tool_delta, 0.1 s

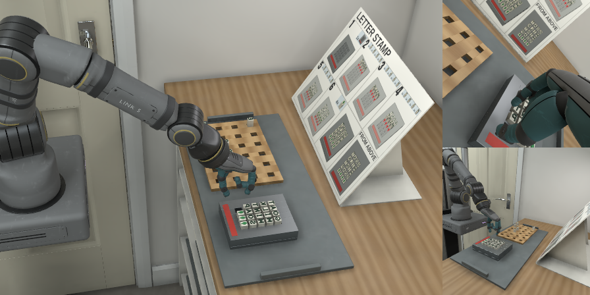R 57 841 905, 0 100 0, 99 0 16, 19, tips 13 18 104, 13 62 105, 6 37 61. Base. Camera 913, 2 63 78, 100 -3 0

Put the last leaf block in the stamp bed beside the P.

R566493497500500498499t500500500i500499500m500500501 B500500500
